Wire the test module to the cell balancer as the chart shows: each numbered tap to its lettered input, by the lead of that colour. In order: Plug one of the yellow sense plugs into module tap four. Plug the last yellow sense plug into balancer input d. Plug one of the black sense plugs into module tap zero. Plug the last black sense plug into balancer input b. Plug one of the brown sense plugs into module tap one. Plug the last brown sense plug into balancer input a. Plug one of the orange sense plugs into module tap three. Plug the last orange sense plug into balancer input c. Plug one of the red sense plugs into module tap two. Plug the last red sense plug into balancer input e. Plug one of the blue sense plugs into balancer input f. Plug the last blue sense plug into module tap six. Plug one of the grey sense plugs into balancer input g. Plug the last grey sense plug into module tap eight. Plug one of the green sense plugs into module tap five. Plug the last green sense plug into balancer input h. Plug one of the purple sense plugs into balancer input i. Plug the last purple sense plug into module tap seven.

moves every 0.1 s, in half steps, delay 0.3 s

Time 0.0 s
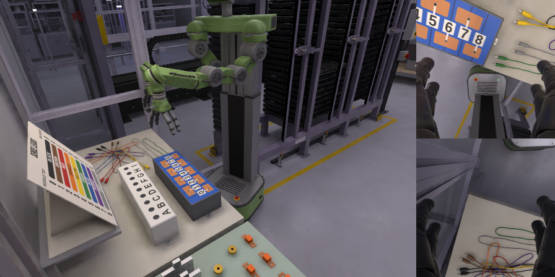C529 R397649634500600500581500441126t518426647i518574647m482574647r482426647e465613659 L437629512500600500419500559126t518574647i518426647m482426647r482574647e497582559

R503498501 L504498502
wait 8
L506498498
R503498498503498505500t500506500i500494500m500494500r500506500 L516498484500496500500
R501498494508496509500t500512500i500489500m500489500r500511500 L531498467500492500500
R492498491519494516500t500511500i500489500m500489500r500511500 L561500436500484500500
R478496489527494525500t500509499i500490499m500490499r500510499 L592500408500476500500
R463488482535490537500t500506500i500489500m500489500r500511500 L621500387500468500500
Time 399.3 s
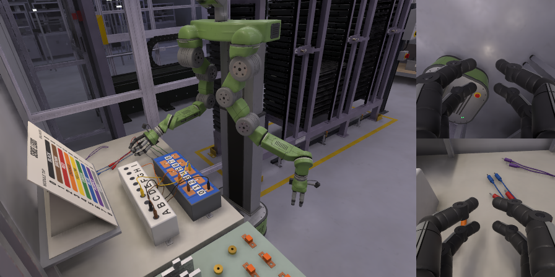C529 R388668527422540452448500585017t518484647i518517647m482517647r482484647e485636617 L598728482501600499465500406024t518520646i518480647m482480647r482520647e539635522

B524524502
B521521502
hold
hold
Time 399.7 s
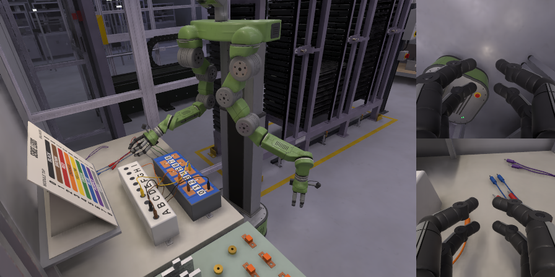C529 R388668524422540452448501585017t518484647i518517647m482517647r482484647e485636612 L598727479500600499465499406024t518520646i518480647m482480647r482520647e539635517

hold
hold
hold
hold
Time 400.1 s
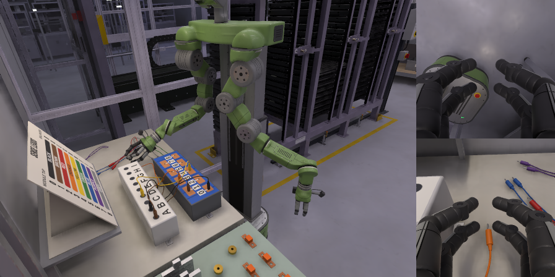C529 R387669511422541452447499585017t518484647i518517647m482517647r482484647e484636604 L598729468501600501466501406024t518520646i518480647m482480647r482520647e539635509

hold
hold
hold
hold
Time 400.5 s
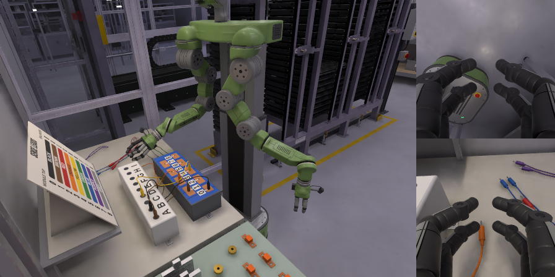C529 R387668515422540452447501585017t518484647i518517647m482517647r482484647e484636604 L598728471501600499466499406024t518520646i518480647m482480647r482520647e539635510

R499514506
R499528503501498497500
R500536500502498496500
R499536498
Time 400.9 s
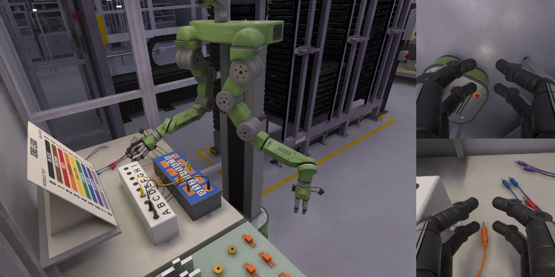C529 R387668514422540452447500585017t518484647i518517647m482517647r482484647e484636604 L598728470501600499466500406024t518520646i518480647m482480647r482520647e539635509

R498524501502498499500
R499508503
hold
hold
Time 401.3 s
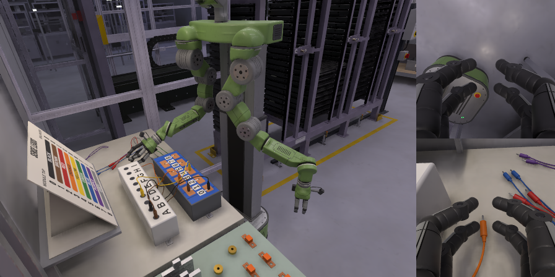C529 R387675514423542451447500585017t518484647i518517647m482517647r482484647e484637603 L598728470501600499466500406024t518520646i518480647m482480647r482520647e539635509

hold
hold
R499500498
hold
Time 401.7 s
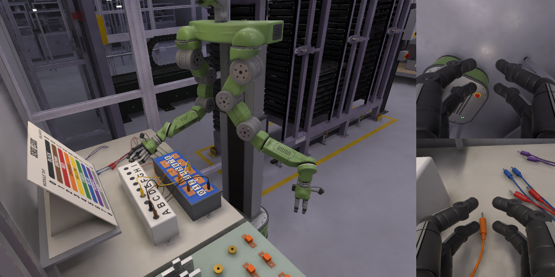C529 R387676514424542451446500584017t518484647i518517647m482517647r482484647e484637603 L598728470501600499466500406024t518520646i518480647m482480647r482520647e539635509

R499500498
hold
R500500500
hold
R503506501500504500500
R504516499500508500500
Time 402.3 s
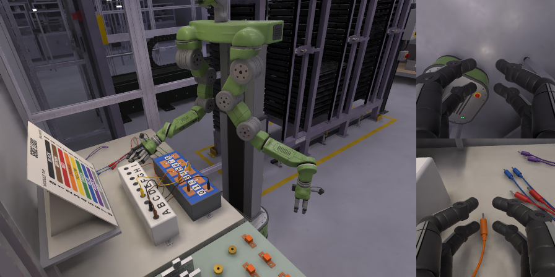C529 R387676514424542451446500584017t518484647i518517647m482517647r482484647e484637603 L598728470501600499466500406024t518520646i518480647m482480647r482520647e539635509

R506526498500510500500
R504532499500510500500
R503532501500508500500
R503524501
